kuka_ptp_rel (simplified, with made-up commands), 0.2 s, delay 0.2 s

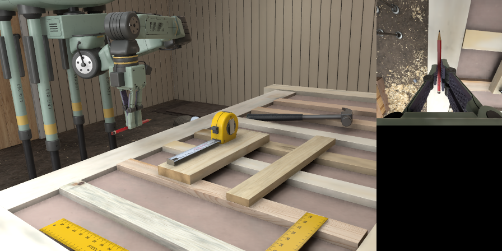R joints -27 105 83 99 -106 -94 12, 688 -209 114, 1 0 -100, 100 8 1, 6. Torso joints 571. Camera 1464 -843 385, -64 71 -28, 75 66 -6

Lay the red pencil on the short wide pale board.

PTP_REL {A1 4.11, A2 -0.53, A3 1.75, A4 -9.83, A5 3.11, A6 0.29, A7 6.93}
GRIP(0.4)
